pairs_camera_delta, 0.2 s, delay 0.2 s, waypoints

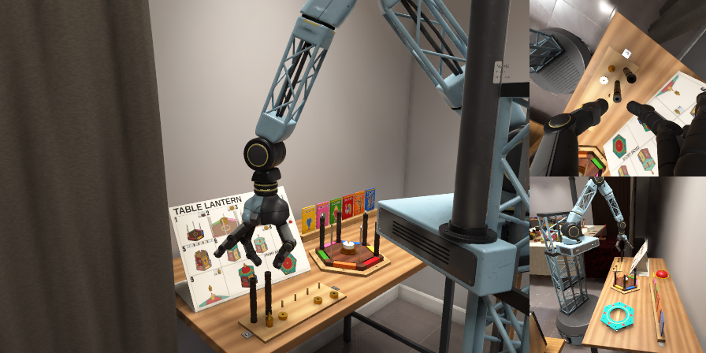R 6 213 958, 2 98 21, -94 -6 34, 31, tips 0 -28 176, 30 125 157, 0 26 178, -30 123 159. Base. Camera 1377, -2 -98 -21

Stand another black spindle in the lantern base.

position x=+0 y=+20 z=+4 rotation rx=-0.1 ry=+0.0 rz=+0.1 grip=+1 thumb thumb_x=+0 thumb_y=+0 thumb_z=+0 index index_x=+0 index_y=+0 index_z=+0 middle middle_x=+0 middle_y=+1 middle_z=+0 ring ring_x=+0 ring_y=+2 ring_z=-1 | base forward=-1 left=+0 turn_left=+0.0
